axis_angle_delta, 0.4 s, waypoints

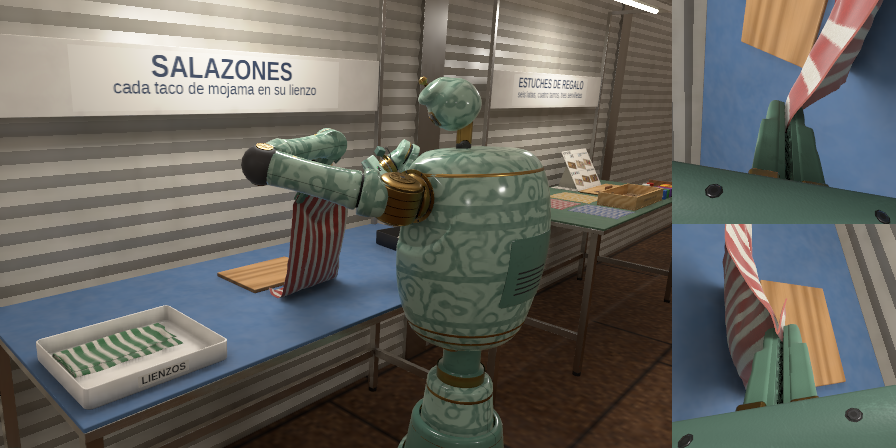R 485 -55 324, 43 71 -56, 79 1 62, 2. L 478 167 328, 60 1 -80, -80 -2 -60, 2. Base. Camera -756 1182 643, 71 -67 -24, -68 -73 2

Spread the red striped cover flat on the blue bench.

right position: -4.3 -0.1 -3.3; rotation: -0.06 0.99 0.10 2.7; gripper: 0.0
left position: -4.2 -0.1 -3.2; rotation: -0.01 1.00 0.00 6.5; gripper: 0.0
base: 0.0 0.0 0.0
